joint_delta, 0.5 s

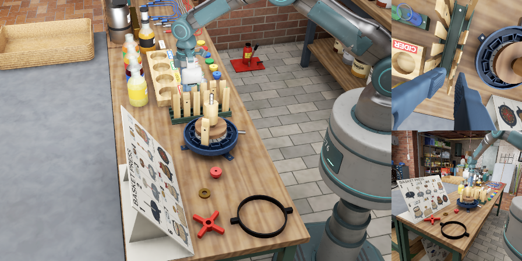R joints 30 55 73 0 53 -36, 622 -336 167, 0 1 -100, -10 99 1, 22. Torso joints 284. Camera 700 940 1034, -7 -76 -65, -100 9 -1

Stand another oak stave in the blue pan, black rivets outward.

R501512495494489498500
